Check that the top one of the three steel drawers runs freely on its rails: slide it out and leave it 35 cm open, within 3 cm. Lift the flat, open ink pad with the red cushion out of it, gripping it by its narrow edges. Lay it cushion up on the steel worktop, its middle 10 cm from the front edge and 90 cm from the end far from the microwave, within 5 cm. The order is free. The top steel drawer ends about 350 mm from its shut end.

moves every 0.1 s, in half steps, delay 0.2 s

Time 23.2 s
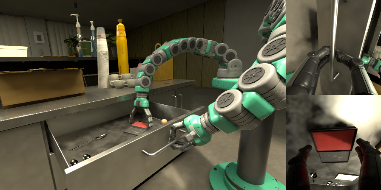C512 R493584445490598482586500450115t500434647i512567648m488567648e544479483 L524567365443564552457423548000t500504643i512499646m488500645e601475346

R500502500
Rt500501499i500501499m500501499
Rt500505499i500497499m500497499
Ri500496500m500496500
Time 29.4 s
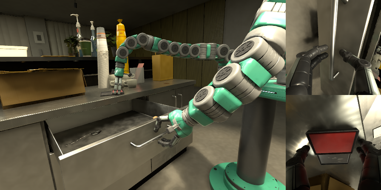C512 R456538474477597494525500403125t500428645i512570646m488570647e532471495 L514567376443564551457424548027t500523646i512479646m488479647e593474355

R523444506 L527468476t500508500i500494500m500494500
R535440510e529408516 L534462468t500509499i500489500m500489500
R542438512 L538462467t500513499i500484500m500484500
R550440514 L539458465
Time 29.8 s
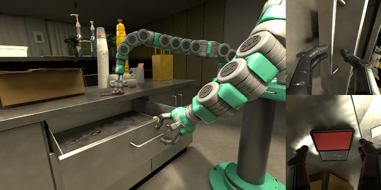C512 R459531474477597494525500403126t500424645i512574646m488574647e537456497 L518562373443564551457424548035t500528646i512477646m488477647e598469350

R555438513 L539454463
R556442515 L537458465
R547454511 L531466471
R533468507 L522476479
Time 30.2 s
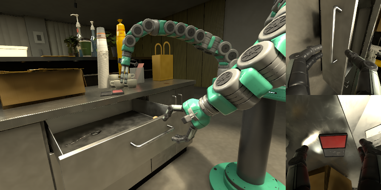C512 R468520477476597494525500403126t500424645i512574646m488574647e544441498 L525554366443564551457424548058t500538645i512464646m488464647e605463345

R516484502
R504496501 L503496497
R500502500
L500500500
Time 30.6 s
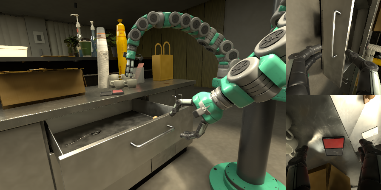C512 R475513479477597494525500403126t500424645i512574646m488574647e551430498 L530549362443564551457424548060t500539645i512463646m488463647e611459341

hold
hold
hold
hold
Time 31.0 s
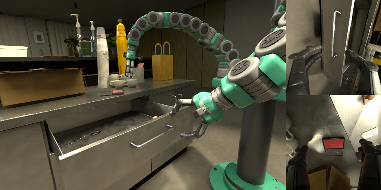C512 R475513479477597494525500403126t500424645i512574646m488574647e551431498 L530549362443564551457424548060t500539645i512463646m488463647e611459341

hold
hold
hold
hold
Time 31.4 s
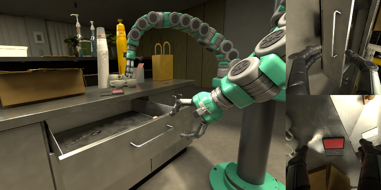C512 R475513479477597494525500403126t500424645i512574646m488574647e550431498 L530549362443564551457424548060t500539645i512463646m488463647e611459341

hold
hold
hold
hold
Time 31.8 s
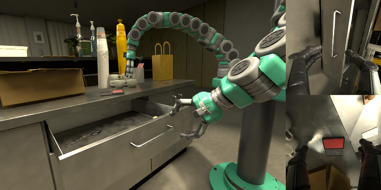C512 R475513479477597494525500403126t500424645i512574646m488574647e550431498 L530549362443564551457424548060t500539645i512463646m488463647e611459341

done
